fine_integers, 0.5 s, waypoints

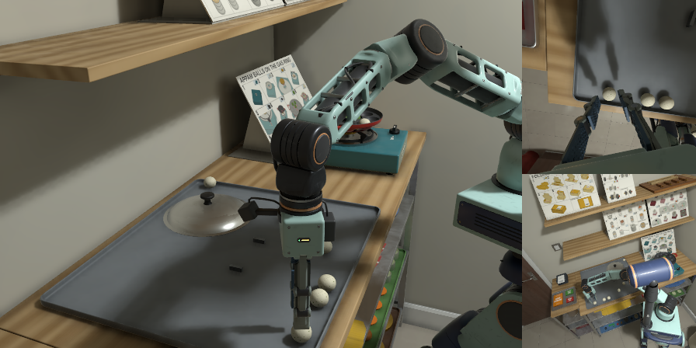R 66 636 72, 0 0 -100, 81 -58 0, 42. Base. Camera -445 1084 595, 74 -55 -39, -60 -80 -2
6640,63592,7233,27921,14368,-3,4202,0,0,0

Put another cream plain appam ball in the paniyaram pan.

6656,63572,3476,27923,14525,3,4202,1,-1,0
